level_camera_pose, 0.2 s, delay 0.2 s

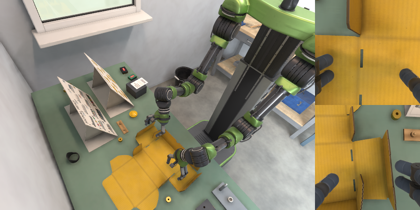R 41 887 565, -39 91 -10, -63 -19 75, 74, tips 0 -47 145, 12 44 145, -12 44 145. L 171 981 367, -17 97 -16, -61 2 79, 87, tips 0 52 145, 12 -53 147, -12 -52 147. Base. Camera 1829, 6 76 64, 100 -8 0
R510722391461591490437481575074t500500500i500500500m500500500 L543745342483597484439502579087t500500500i500500500m500500500 B500500500

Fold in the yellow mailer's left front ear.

R516733379463592484436488576079t500498501i500504501m500504501 L556732351469595501443481580072t500493500i500509500m500506499
